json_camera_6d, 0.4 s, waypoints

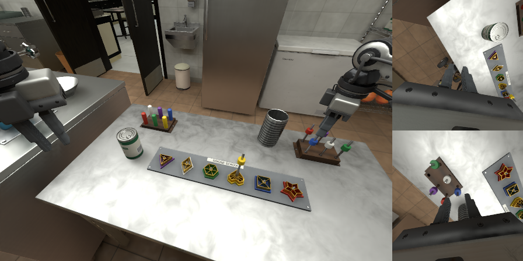R 379 -5 470, 0 73 68, -65 52 -56, 34. L -271 19 300, 0 73 68, 83 -37 40, 20. Base. Head 3 43. Camera 451, 0 -73 -68
{"right": {"position": [0.379, -0.005, 0.470], "rotation": [0.762, 0.440, -0.475, -0.648, 0.518, -0.559], "gripper": 0.034}, "left": {"position": [-0.271, 0.019, 0.300], "rotation": [-0.551, -0.568, 0.612, 0.835, -0.375, 0.404], "gripper": 0.020}, "base": [0.000, 0.000, 0.000], "head": [0.051, 0.749]}

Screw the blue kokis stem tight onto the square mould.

{"right": {"position": [0.379, 0.034, 0.506], "rotation": [0.761, 0.441, -0.476, -0.649, 0.517, -0.558], "gripper": 0.034}, "left": {"position": [-0.270, 0.019, 0.300], "rotation": [-0.551, -0.568, 0.612, 0.835, -0.375, 0.404], "gripper": 0.020}, "base": [0.000, 0.000, 0.000], "head": [0.051, 0.749]}
